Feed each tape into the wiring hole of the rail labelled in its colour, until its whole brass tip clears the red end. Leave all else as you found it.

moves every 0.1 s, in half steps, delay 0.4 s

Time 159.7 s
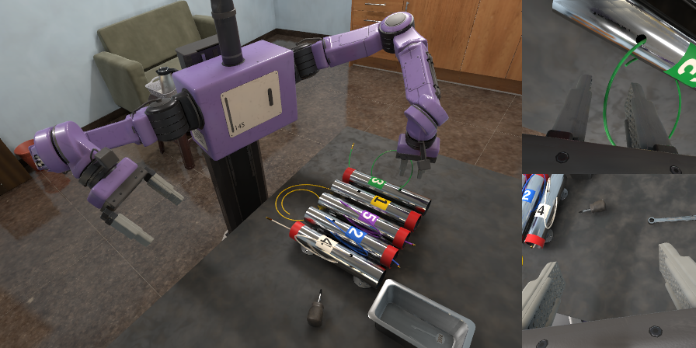C540 R440608348566571475465500406094e351606417 L586661420507598516408500539035e590586492

L495464497498500500500
L492444501496504501500
L482430513489512506500
L471426532482520512500
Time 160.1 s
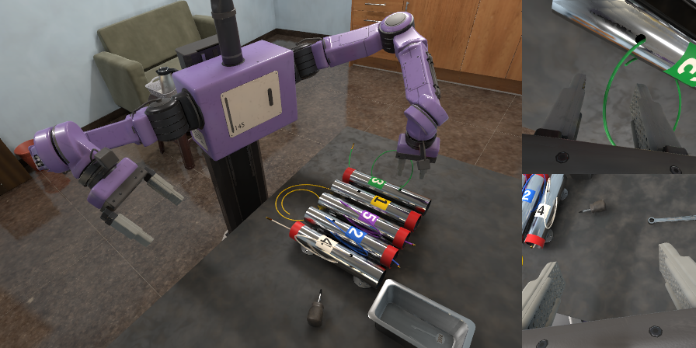C540 R440608348566571475465500406094e351606417 L586660420507598516408500540046e590586492

L455432553471532518500
L442442572462542525500
L434454581459548530500
L432464582459548530468
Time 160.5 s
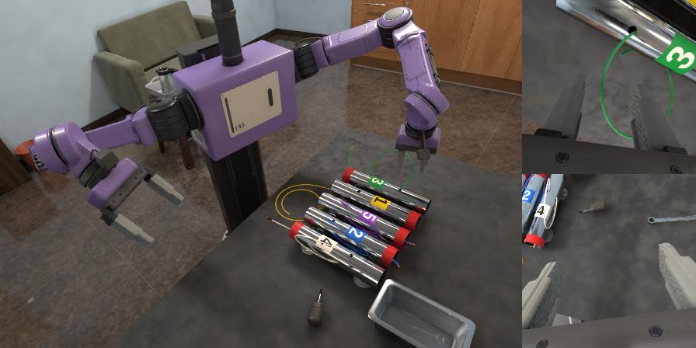C540 R440608348566571475465500406094e351606417 L585652420506599513409500542046e589583494

L441476568468540526500
L457486551475530521500
L473494529
L486498515
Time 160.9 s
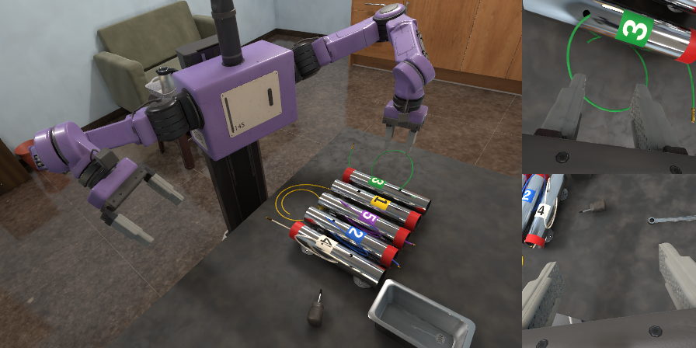C540 R440608348566570475465500406094e351606417 L578644429497600496419499558046e591585514

hold
hold
hold
hold
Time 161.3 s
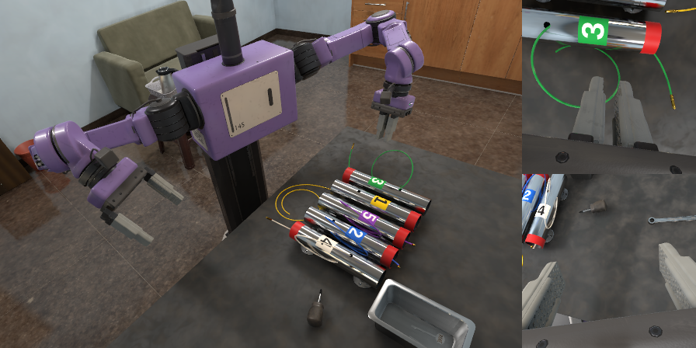C540 R440608348566570475465500406094e351606417 L570641438483597483431501572014e590593531

hold
L500490500
L500482500
L500468500
L500462500
L500460500
L500466500
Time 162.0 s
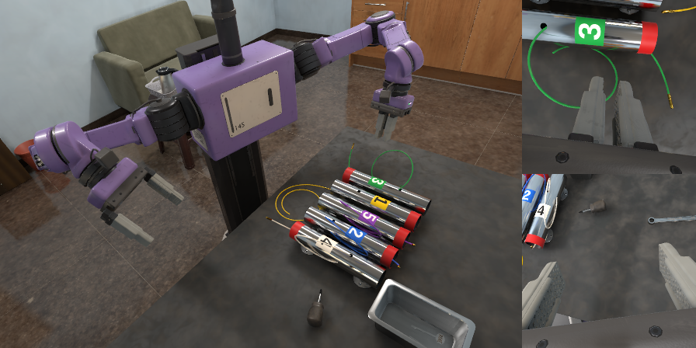C540 R440608348566571475465500406094e351606417 L569641439481597482432500573014e590594532

L500476500
hold
hold
hold
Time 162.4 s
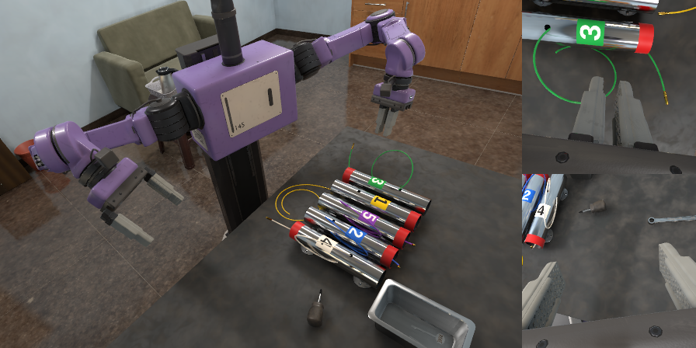C540 R440608348566571475465500406094e351606417 L569635439481597482431500573014e590592531

hold
B498500505
B493500518
L500500502 B486500537
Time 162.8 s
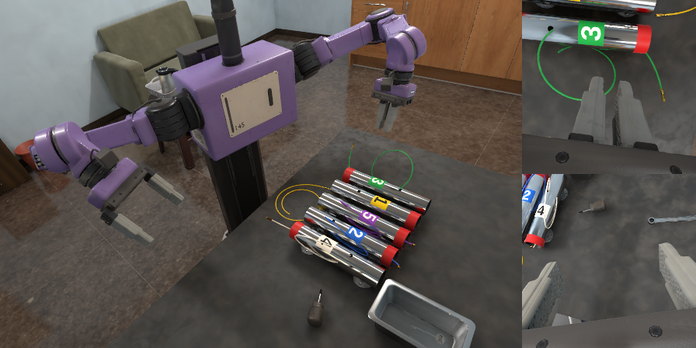C540 R440608348566571475465500406094e351606417 L569632439481597482431500573014e590591531

R501498504 B479499554
R503496506 L499498508 B475499564
B474498566
B477499559
L500500498 B482499546
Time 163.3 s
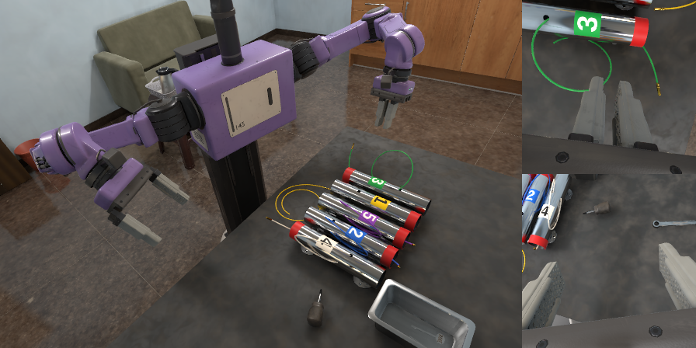C540 R444608349567571478469500405094e353606414 L570633445482597482428500570014e586591539

R499502496 B489500525
R499502496 L501502496
R497502496 L501502496
hold
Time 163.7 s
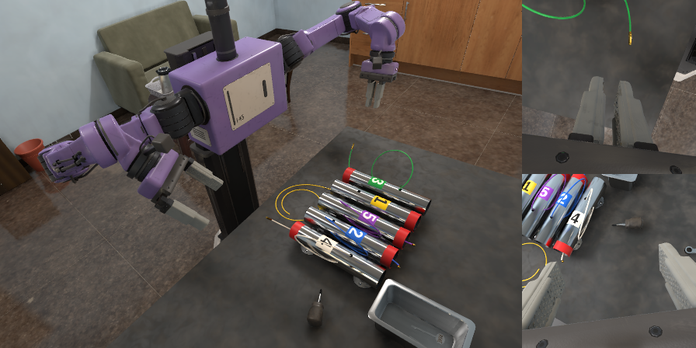C540 R464607357570571490486499401094e362606403 L570632474486597478417500556014e569592568

hold
hold
hold
hold
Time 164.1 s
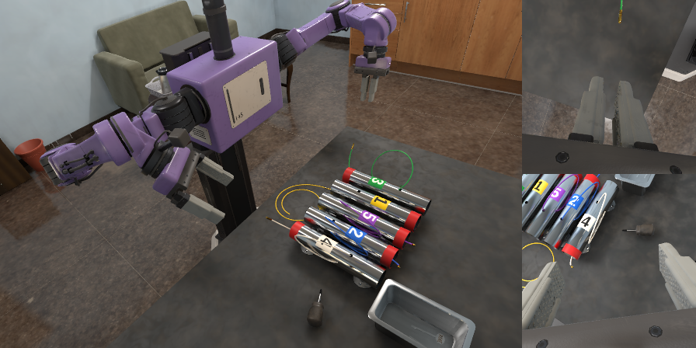C540 R468608359571571493490499400094e364606401 L569632481487597478415500552014e564592575

hold
L493504493498494500532
L485506486496486501500
L471512475494470503500
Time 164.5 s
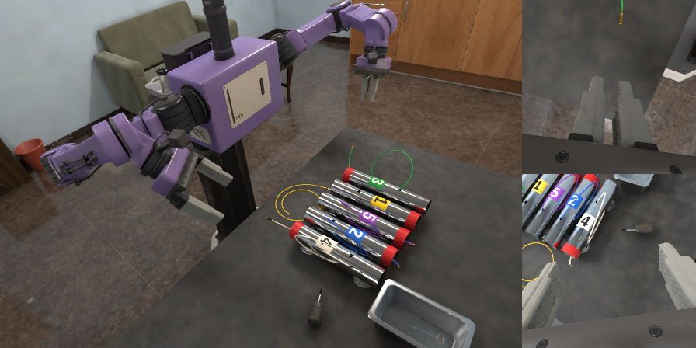C540 R467608359571570493490500400094e364606402 L569632480487597478415500552014e564592575

L459518463491456504500
L444522449487442505500
L434520439484430503500
L426516432480424504500
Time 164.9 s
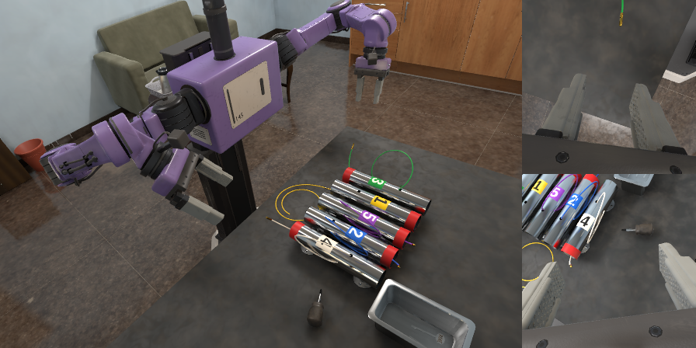C540 R467608359571571493490500400094e364606402 L568633480487597477414500550046e564592575

L424510429480418502500
L422506429478418500500
L424504429479416498500
L424512431479418496500
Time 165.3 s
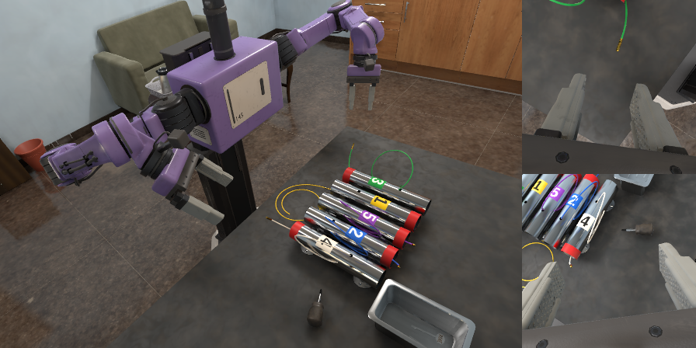C540 R467608359571571493490500400094e364606402 L561636473493595469403501526046e565592573

L424524431479418494500
L424544433480418491500e512438315
L425562435480416490500
L425580437481416487500
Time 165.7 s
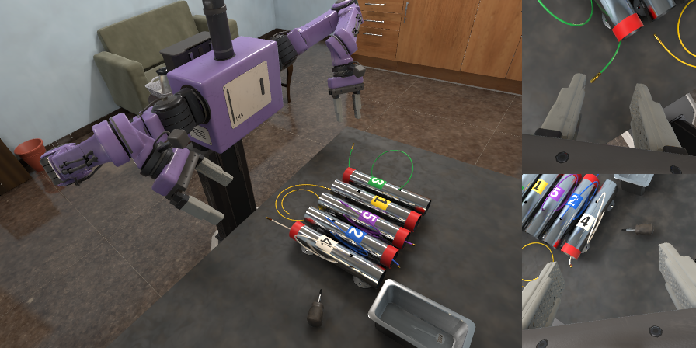C540 R467608359570571493490500400094e364606402 L549637462508591460402501482046e568586565

L426588439483418487500
L431588446485426486500
L438580452490436488500
L453562466492450489500
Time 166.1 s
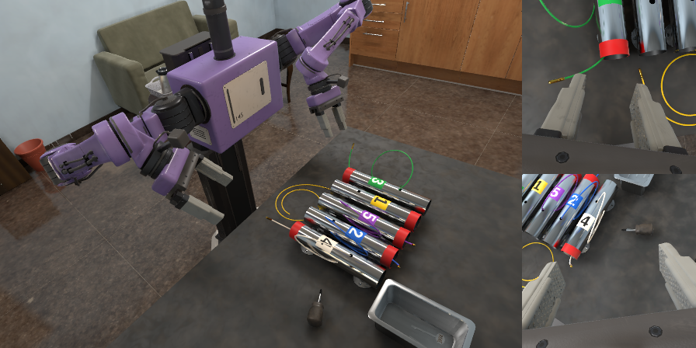C540 R467608359570571493490499400094e364606402 L538643452530587461419502442046e571576539

L465544476495464493500
L479526488495478495500
hold
hold
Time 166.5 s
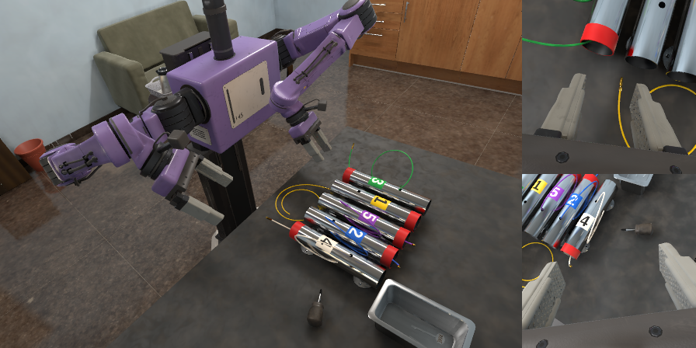C540 R467608359570571493490500400094e364606402 L529655444548582470445501416046e562575503

hold
hold
L502510498500502502476
L503522495
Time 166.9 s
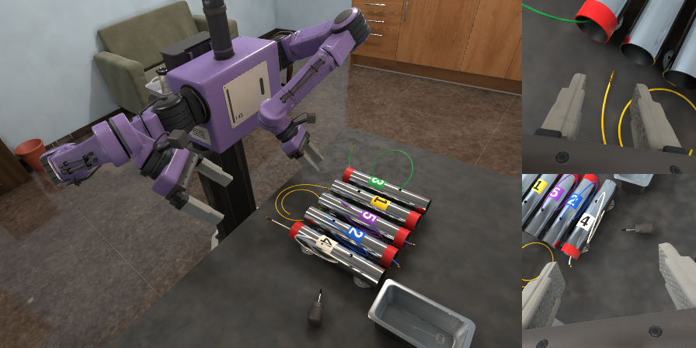C540 R467608359570571493490500400094e364606402 L523662440557579478464500407046e555578491

L505546493
L505564493500502500500
L503576495
L504576497
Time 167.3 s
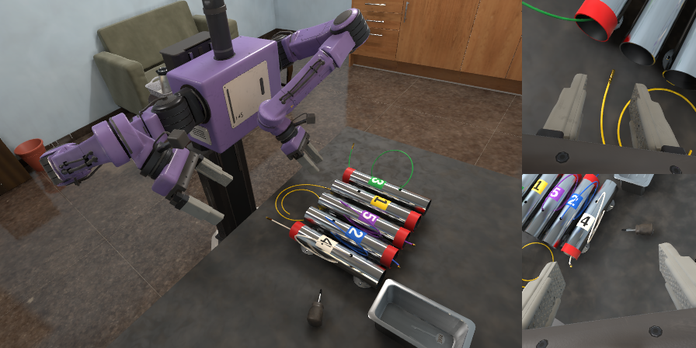C540 R467608359571571493490500400094e364606402 L523662440557579478464500407028e554578490

L502566500500502500500
L500554500
L500538500
L498526500
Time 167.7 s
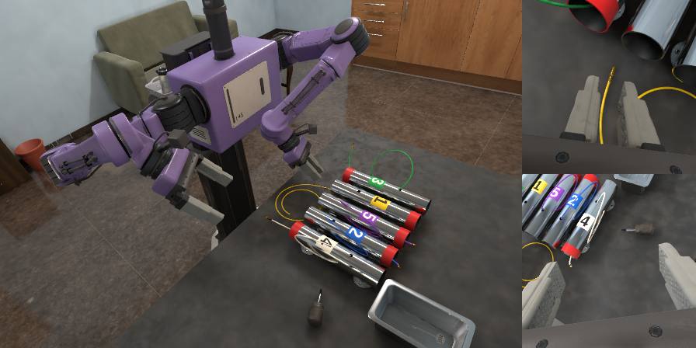C540 R467608359571571493490500400094e364606402 L524672439557579478463500407022e554584488

hold
hold
L500506500500500500478
hold
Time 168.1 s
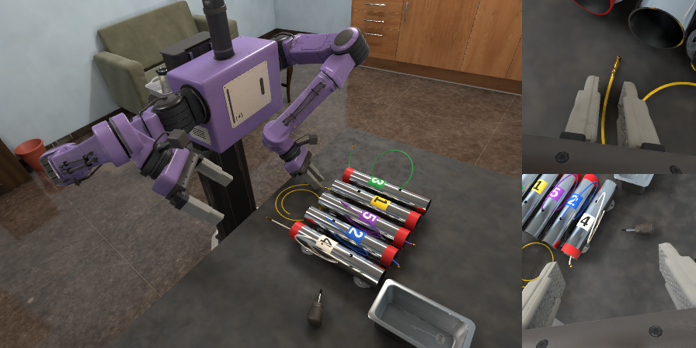C540 R467608359571571493490500400094e364606402 L524680439557579477463500407022e554589485

hold
hold
hold
hold
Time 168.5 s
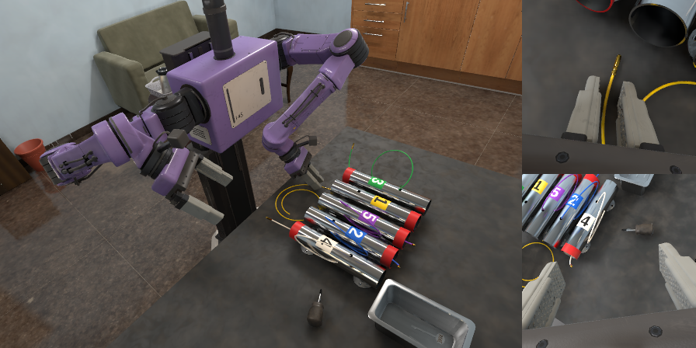C540 R467608359571570493490500400094e364606402 L524680439557579477463500407006e553590484

L502494500
L502480500
L502454500500500502500
L500424500500500502500
L500400502501500506500
L500384502504500509500
L502372500507500515500
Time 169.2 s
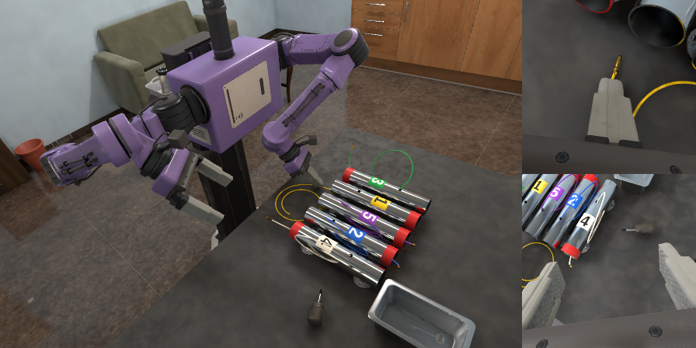C540 R467608359571571493490500400094e364606402 L524679439557579477463500407000e553590485

L502366500508500519500
L502362500510500523500
L502360500511500524500
L502360500511500524500
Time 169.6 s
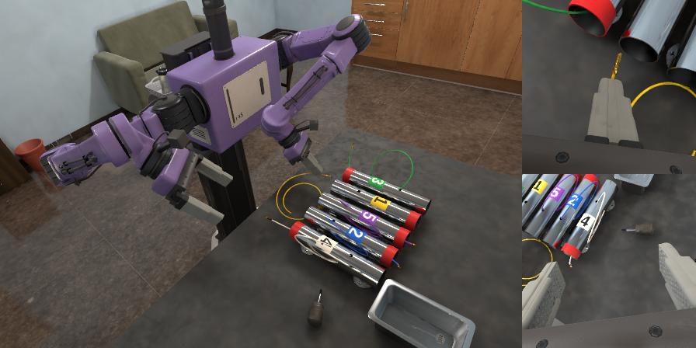C540 R467608359571570493490500400094e364606402 L524665439555581478462500407000e556582490

L502360500511500524500
L500366500511500524500
L500374500510500523500
L500398500508500519500
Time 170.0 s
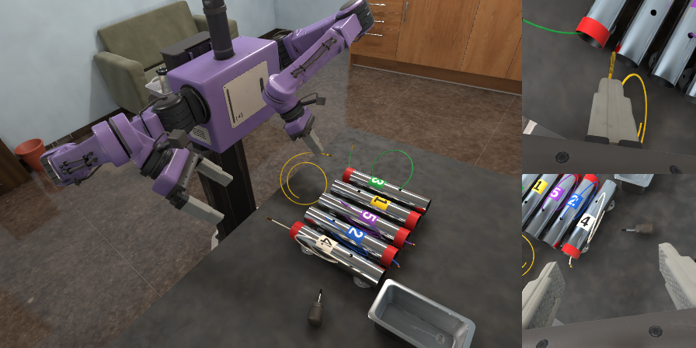C540 R467608359571570493490500400094e364606402 L524646439546587481462500407000e560574501

L500424500505500513500
L500456500504500509500
hold
hold
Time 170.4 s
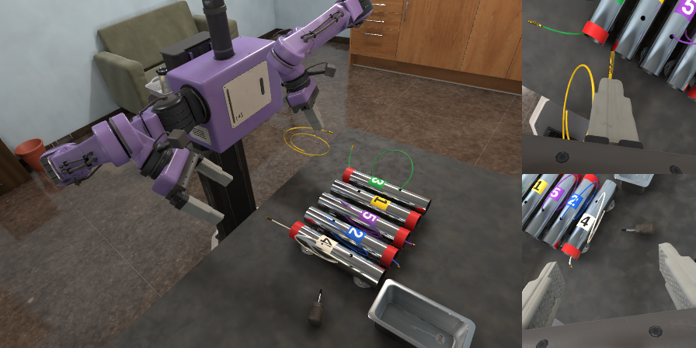C540 R467608359571570493490500400094e364606402 L524623438533593487462500407000e561568509

L500498500500500500500
hold
hold
hold
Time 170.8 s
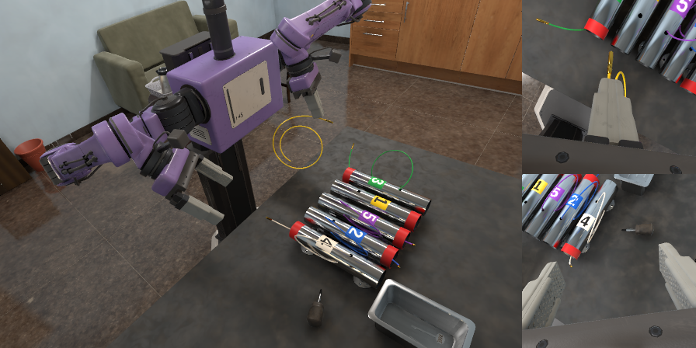C540 R467608359571571493490500400094e364606402 L524615438528595489462500407000e560565511

hold
hold
hold
L504502497500506502500
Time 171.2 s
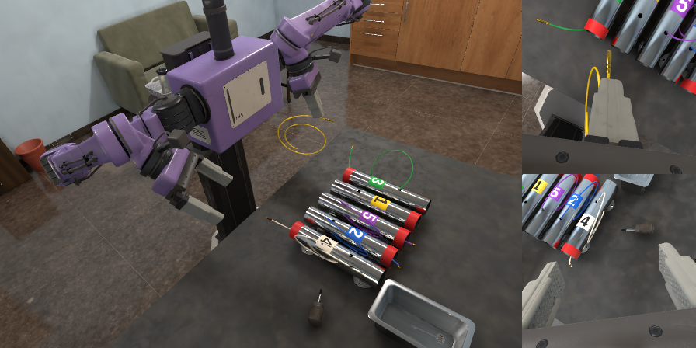C540 R467608359571571493490500400094e364606402 L524615438528595488462500407000e560565511

L509502492503514504500
L517504483503526506500
L524504473505538507500
L530506466506552511500
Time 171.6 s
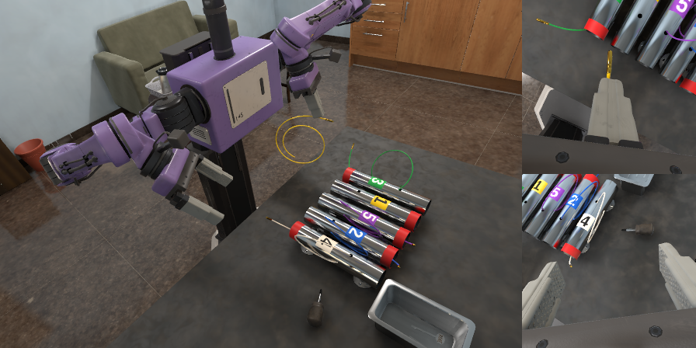C540 R467608359571571493490500400094e364606402 L524615438528595488462500407000e560565511

L537506459508562513500
L541508456511570514500
L543508456513572514500
L543510456514574512500
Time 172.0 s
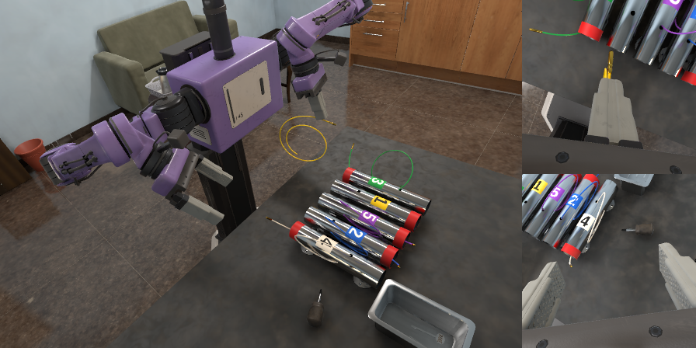C540 R467608359571571493490500400094e364606402 L527616436524596487450501413000e561566512

L545508455514574510500
L545508455516574507500
L545508457516574507500
L545508457517574505500
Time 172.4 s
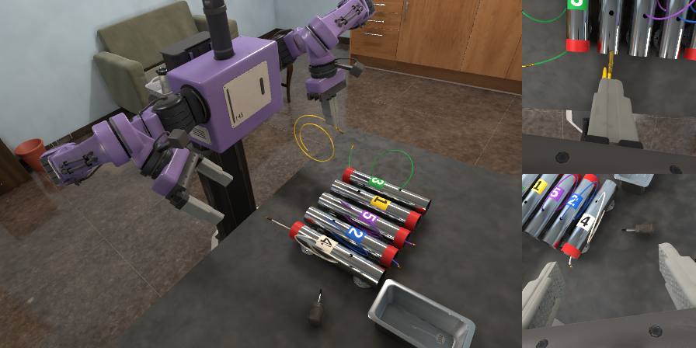C540 R467608359571571493490500400094e364606402 L533617429512598486423501437000e563570512

L547506457517574503500
L547506459518574501500
L549506458518574499500
L549508458518572499500
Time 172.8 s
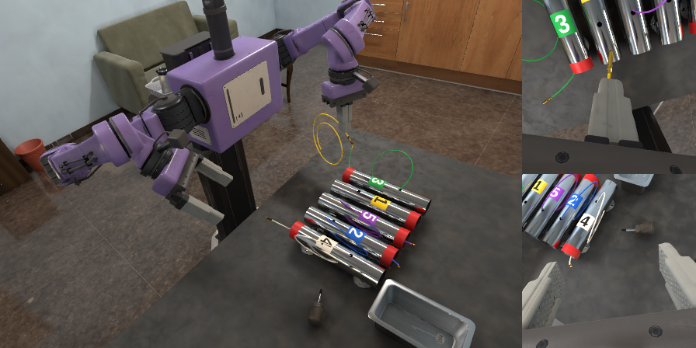C540 R467608359571571493490500400094e364606402 L540618422503600492404500471000e562572507

L547510459518570497500
L544520463515562495500
L537534469511552496500
L528554475508538497500
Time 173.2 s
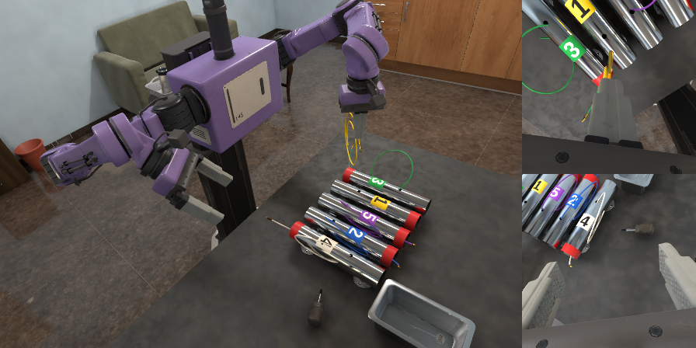C540 R467608359571571493490500400094e364606402 L547620416501600502401500510000e557571499

L519572482506522497500
L510586490502506498500
L506592497500492498500
L497588507500480500500
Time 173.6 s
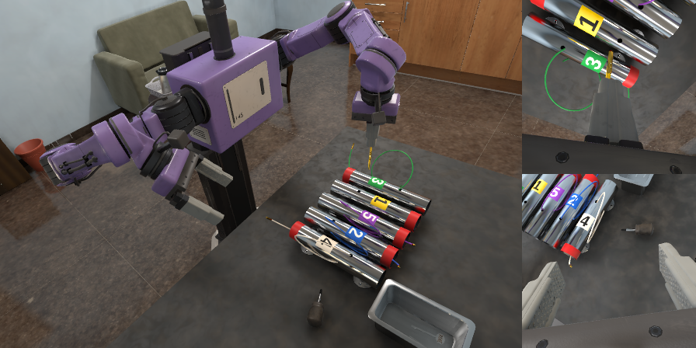C540 R467608359571571493490500400094e364606402 L553623410504599510409500542000e550573489

L490582514500470500500
L486572521500458500500
L480562526500450500500
L479552528500446500500
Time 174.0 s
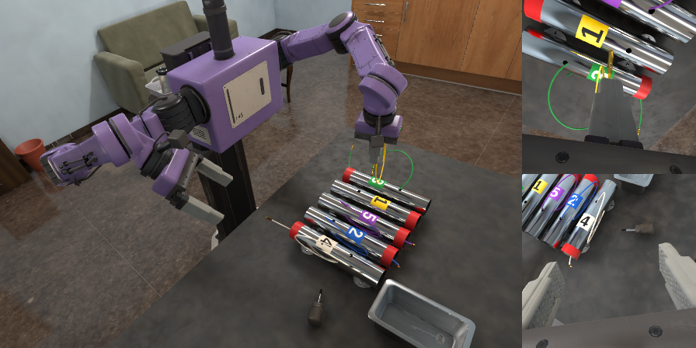C540 R467608359571571493490500400094e364606402 L555636408505599511411500545000e550579486

L475544531500446500500
L475538529500446500500
L475532529500448500500
L474526525500452500500
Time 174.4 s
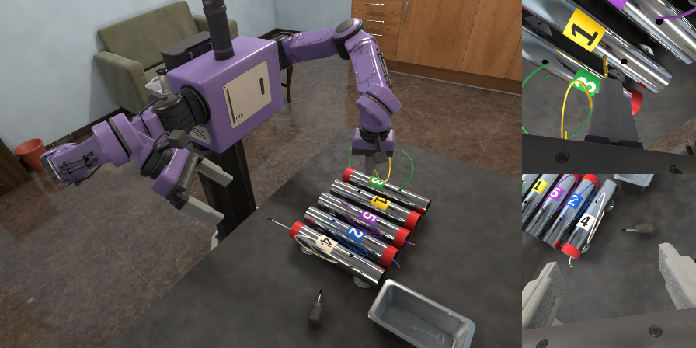C540 R467608359571571493490500400094e364606402 L554646411503599512404500529000e555584488

L477520520500458500500
L481514516500468500500
L488510512500476500500
L493506507
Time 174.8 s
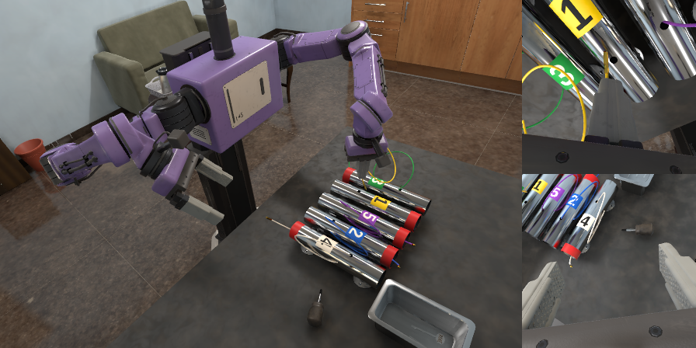C540 R467608359571570493490500400094e364606402 L549653416500599512400500497000e559587491

hold
hold
hold
hold
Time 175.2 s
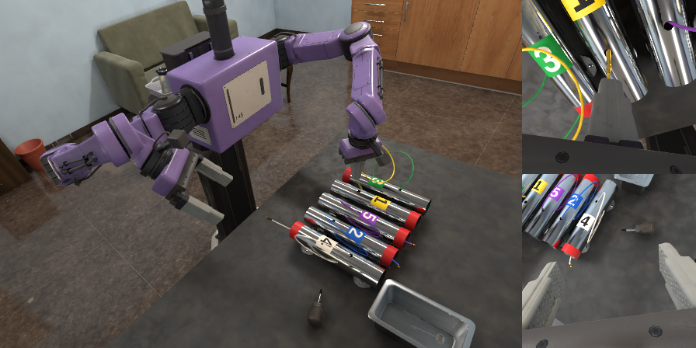C540 R467608359571570493490500400094e364606402 L547655418498599512402500479000e561589493

L500504502
L499508504
L499514508
L498518511
L498522511
L498524509
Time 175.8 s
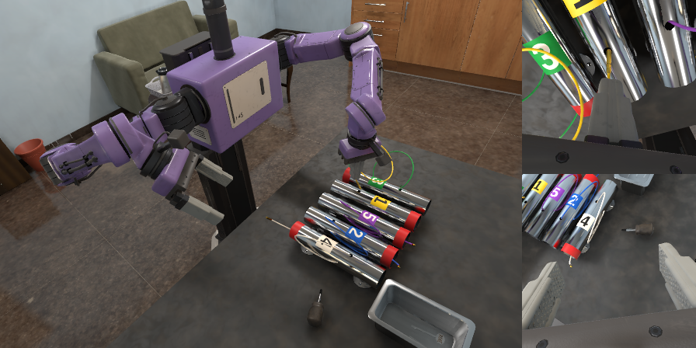C540 R467608359571571493490500400094e364606402 L546656418497599512403500478000e561589494

L500522502
L503520493
L505518485498498500500
L508516476494498499500
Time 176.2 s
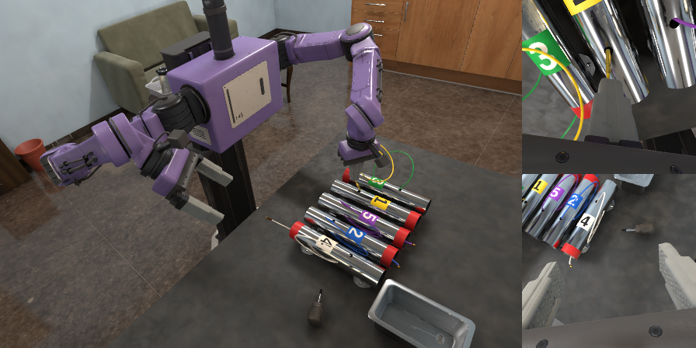C540 R467608359571571493490500400094e364606402 L546658420497599512403500478000e562590495

L512520467487496496500
L515520463479496496500
L515520463477494494500
L515514469477496494500
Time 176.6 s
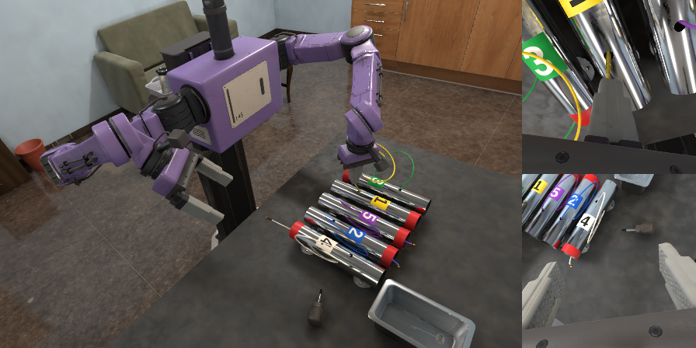C540 R467608359571571493490500400094e364606402 L546661419497599512403500478000e562592494

L509508480
L504504489
hold
hold
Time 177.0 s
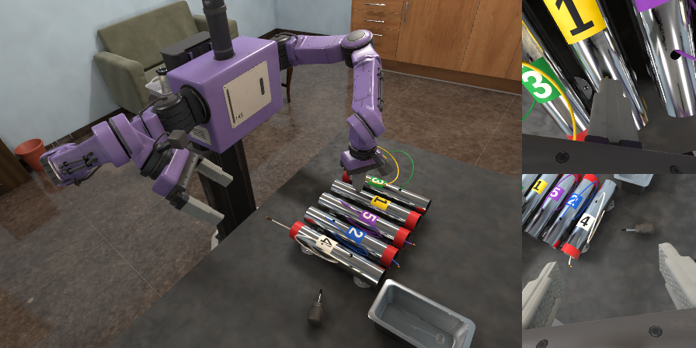C540 R467608359571571493490500400094e364606402 L548664414499600504403500475000e563595494

hold
L500500500498500500526
hold
hold
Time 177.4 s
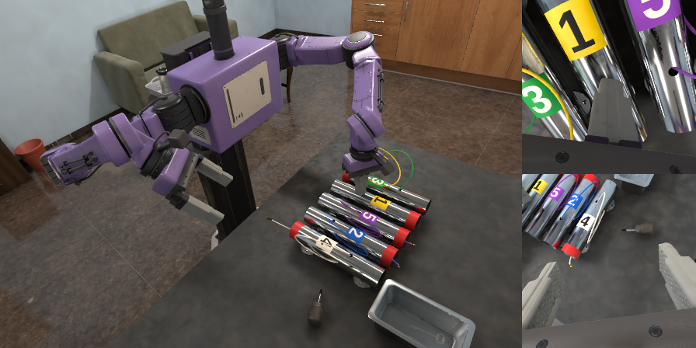C540 R467608359571571493490500400094e364606402 L549665412501600497403500474000e563596495

hold
L500498500
L502490498
L503476493
